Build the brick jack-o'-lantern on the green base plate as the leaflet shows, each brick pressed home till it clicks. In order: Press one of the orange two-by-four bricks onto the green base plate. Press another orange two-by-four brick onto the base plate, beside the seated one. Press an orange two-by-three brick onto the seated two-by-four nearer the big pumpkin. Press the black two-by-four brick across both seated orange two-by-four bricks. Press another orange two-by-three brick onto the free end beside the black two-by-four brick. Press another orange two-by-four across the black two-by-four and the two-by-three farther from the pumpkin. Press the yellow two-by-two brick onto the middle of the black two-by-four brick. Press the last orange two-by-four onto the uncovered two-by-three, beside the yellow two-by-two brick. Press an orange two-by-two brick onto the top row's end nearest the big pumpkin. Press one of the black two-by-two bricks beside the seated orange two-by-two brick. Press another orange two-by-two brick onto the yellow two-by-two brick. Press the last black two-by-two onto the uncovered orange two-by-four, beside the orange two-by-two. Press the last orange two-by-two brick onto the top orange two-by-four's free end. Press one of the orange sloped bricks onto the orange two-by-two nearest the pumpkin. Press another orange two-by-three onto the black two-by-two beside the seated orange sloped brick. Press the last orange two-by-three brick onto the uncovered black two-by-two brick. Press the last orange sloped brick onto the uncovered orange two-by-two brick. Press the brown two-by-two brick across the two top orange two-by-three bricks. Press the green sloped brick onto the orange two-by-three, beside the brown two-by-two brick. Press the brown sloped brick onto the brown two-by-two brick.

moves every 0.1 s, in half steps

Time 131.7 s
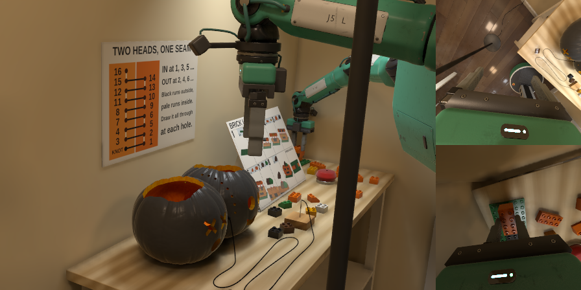C513 R592629793500600500582500443030e630533719 L515545451501600500499500600110e595503407

hold
hold
R501498499
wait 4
R501498499500500500519
hold
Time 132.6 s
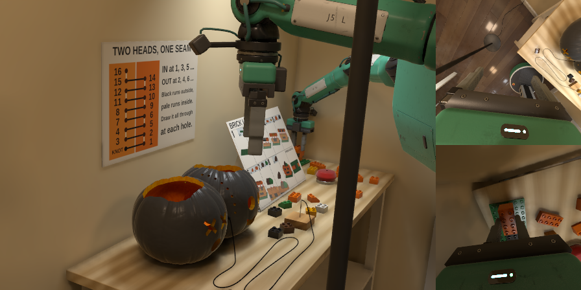C513 R592629793500600500582500443038e630533719 L515545451501600500499500600110e595503407

hold
hold
R503496497
R503496494
R503484494
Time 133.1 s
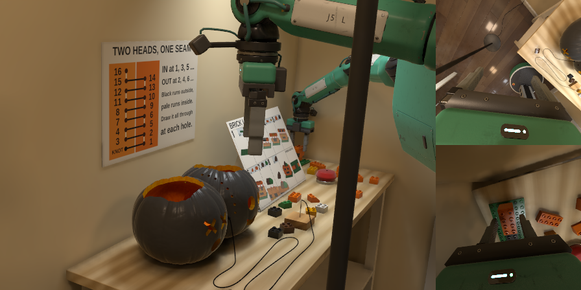C513 R592629793500600500582500443049e630532719 L515545451501600500499500600110e595503406

R503462497
R502438491500504500500
R502414480500510500500
R507410457500516500500
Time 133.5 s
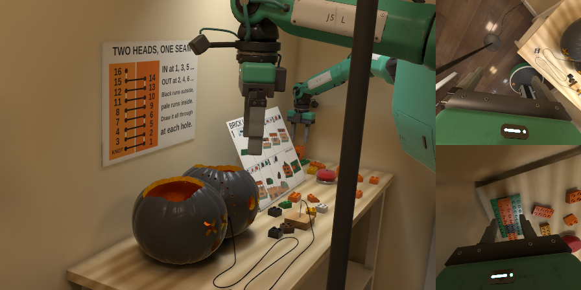C513 R592617791500600500580500440049e639524719 L515545451501600500499500600110e595503406

R510426433500518500500
R512452413499516501500
R514476402499516501500
R514496396500518500500e560460482
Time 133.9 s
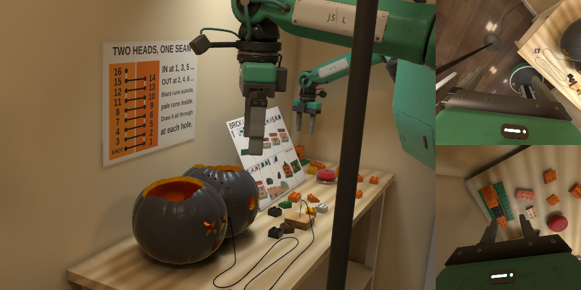C513 R595606773500600500572500430049e657511716 L515545451501600500499500600110e595503407

R514510393497518500500
R514516393497516500500
R515518395497518500500
R515520395499518501500
